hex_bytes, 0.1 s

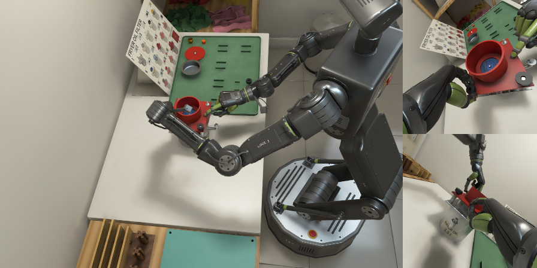R -47 1213 931, -57 82 -11, -80 -58 -14, 0, tips 33 78 94, 28 109 121, 6 40 64, -10 38 58, -22 38 55. L -232 1164 875, 1 100 -2, 9 -2 -100, 20, tips 17 -31 124, 24 -65 125, 6 -68 125, -9 -40 59, -21 -40 54. Base. Camera 2087, -8 82 57, 100 9 0

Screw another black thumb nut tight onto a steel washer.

800800800800800800FFF8008008008008008008008008008008008008008008008008008007E68065A2C1F800800800800800800800800800800800800800800800800800800
